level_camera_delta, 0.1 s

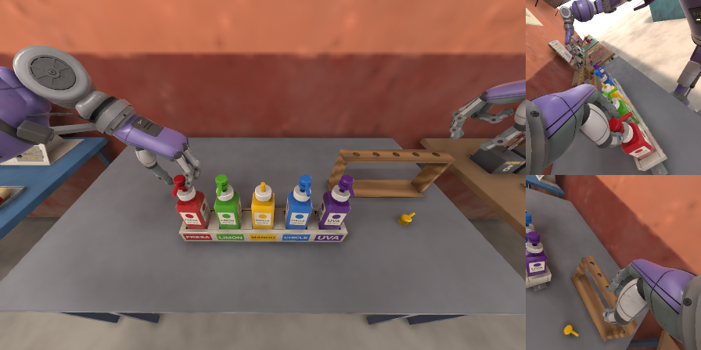R 440 204 314, 0 100 0, -50 0 87, 33, tips 15 23 124, 23 71 125, 7 71 125, -10 40 66. L -180 274 259, 4 100 0, -100 4 2, 28, tips 15 -25 124, 23 -68 126, 6 -68 126, -10 -41 59. Base. Head 0 45. Camera 492, 0 71 71, 100 0 0

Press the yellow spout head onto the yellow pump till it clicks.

R501509498500496500501t500500500i500500500m500500500r500500500 L500486500500497502505t500503500i500497500m500496500r500500506 B500500500
